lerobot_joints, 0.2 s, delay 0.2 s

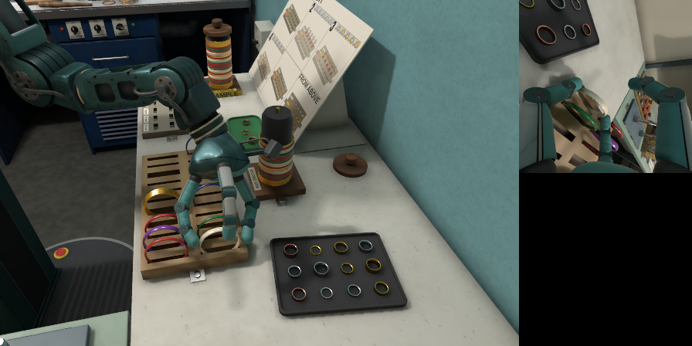R joints 23 20 84 -9 -67 101, 516 -319 888, 3 -81 -58, -74 -41 53, 79, tips 0 -48 153, 41 24 152, -41 24 152. Torso joints 706. Base. Camera 536 -700 1325, 7 76 -64, 100 -8 1
{"j1.pos": 23.0, "j2.pos": 19.6, "j3.pos": 84.4, "j4.pos": -8.6, "j5.pos": -67.0, "j6.pos": 100.7, "grip.pos": 53, "thumb_x.pos": 0.0, "thumb_y.pos": -48.5, "thumb_z.pos": 152.8, "index_x.pos": 41.2, "index_y.pos": 23.8, "index_z.pos": 152.1, "middle_x.pos": -40.8, "middle_y.pos": 23.6, "middle_z.pos": 152.4, "t1.pos": 705.9, "forward.pos": 0.0, "left.pos": 0.0, "turn_left.pos": 0.0}

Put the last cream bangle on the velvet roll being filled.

{"j1.pos": 22.6, "j2.pos": 19.1, "j3.pos": 83.7, "j4.pos": -9.8, "j5.pos": -65.5, "j6.pos": 100.9, "grip.pos": 52, "thumb_x.pos": 0.0, "thumb_y.pos": -45.5, "thumb_z.pos": 151.8, "index_x.pos": 39.2, "index_y.pos": 22.8, "index_z.pos": 152.1, "middle_x.pos": -38.2, "middle_y.pos": 21.6, "middle_z.pos": 152.3, "t1.pos": 705.8, "forward.pos": 0.0, "left.pos": 0.0, "turn_left.pos": 0.0}
